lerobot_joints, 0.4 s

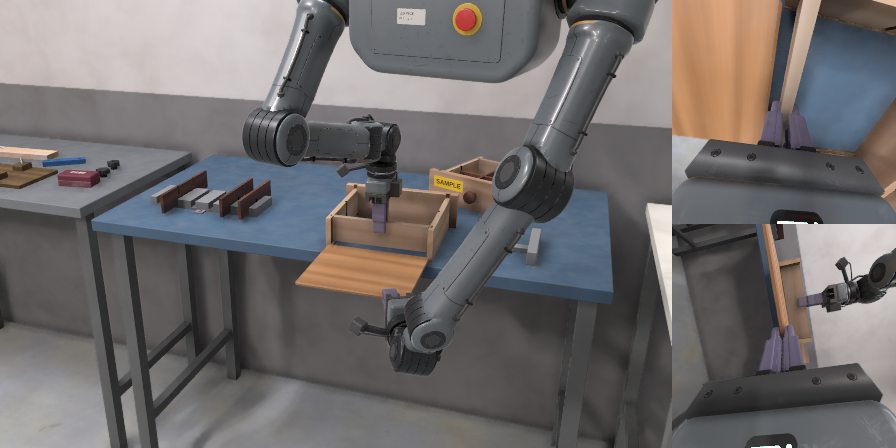R joints -34 -5 -51 36 15 75 76, -21 100 10, 77 64 1, 0 -1 100, 5. L joints -43 2 -3 126 4 -82 -77, 184 238 65, 0 0 -100, 97 24 0, 11. Torso joints 661. Base. Camera -1108 -471 654, 78 50 -37, 54 -84 -1
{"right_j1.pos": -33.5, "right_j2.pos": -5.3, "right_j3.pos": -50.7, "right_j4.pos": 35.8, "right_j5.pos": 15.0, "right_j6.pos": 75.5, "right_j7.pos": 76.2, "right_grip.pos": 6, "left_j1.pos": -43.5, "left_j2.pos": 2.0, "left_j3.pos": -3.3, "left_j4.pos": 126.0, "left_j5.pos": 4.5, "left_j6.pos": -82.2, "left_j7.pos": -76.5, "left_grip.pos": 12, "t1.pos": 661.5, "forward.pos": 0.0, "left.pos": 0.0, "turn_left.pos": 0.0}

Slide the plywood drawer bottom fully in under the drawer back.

{"right_j1.pos": -32.4, "right_j2.pos": -4.1, "right_j3.pos": -51.6, "right_j4.pos": 39.7, "right_j5.pos": 14.8, "right_j6.pos": 71.9, "right_j7.pos": 76.6, "right_grip.pos": 0, "left_j1.pos": -43.4, "left_j2.pos": 2.3, "left_j3.pos": -3.5, "left_j4.pos": 125.7, "left_j5.pos": 4.6, "left_j6.pos": -82.2, "left_j7.pos": -76.3, "left_grip.pos": 0, "t1.pos": 661.4, "forward.pos": 0.0, "left.pos": 0.1, "turn_left.pos": 0.0}
